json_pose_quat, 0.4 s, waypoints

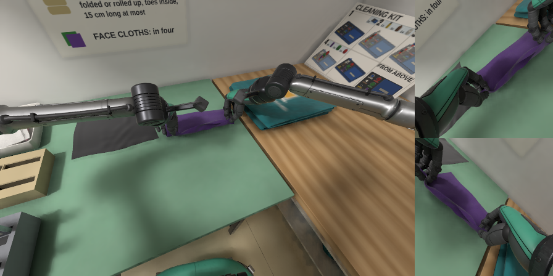R 572 -182 825, -1 6 -100, 93 38 1, 0, tips 16 42 123, 21 56 125, 4 58 125, -12 52 122, -28 53 109. L 537 18 824, 1 -5 -100, -100 2 -1, 0, tips 16 -45 122, 23 -55 125, 4 -56 124, -13 -51 122, -27 -53 109. Base. Head -10 38. Camera 174 -15 1218, 63 -14 -76, -17 -98 4
{"right": {"position": [0.572, -0.182, 0.825], "rotation": [0.019, -0.557, -0.830, -0.021], "gripper": 0.000, "thumb": [0.016, 0.042, 0.123], "index": [0.021, 0.056, 0.125], "middle": [0.004, 0.058, 0.125], "ring": [-0.012, 0.052, 0.122], "little": [-0.028, 0.053, 0.109]}, "left": {"position": [0.537, 0.018, 0.824], "rotation": [0.016, 0.700, -0.714, 0.020], "gripper": 0.000, "thumb": [0.016, -0.045, 0.122], "index": [0.023, -0.055, 0.125], "middle": [0.004, -0.056, 0.124], "ring": [-0.013, -0.051, 0.122], "little": [-0.027, -0.053, 0.109]}, "base": [0.000, 0.000, 0.000], "head": [-0.174, 0.665]}

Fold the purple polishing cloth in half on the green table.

{"right": {"position": [0.570, -0.183, 0.823], "rotation": [0.022, -0.557, -0.830, -0.017], "thumb": [0.018, 0.060, 0.115], "index": [0.020, 0.043, 0.120], "middle": [0.004, 0.051, 0.122], "ring": [-0.012, 0.053, 0.122], "little": [-0.028, 0.054, 0.109]}, "left": {"position": [0.535, 0.018, 0.823], "rotation": [0.017, 0.699, -0.714, 0.017], "thumb": [0.018, -0.061, 0.114], "index": [0.020, -0.043, 0.120], "middle": [0.004, -0.051, 0.122], "ring": [-0.013, -0.052, 0.122], "little": [-0.027, -0.054, 0.109]}, "head": [-0.176, 0.665]}
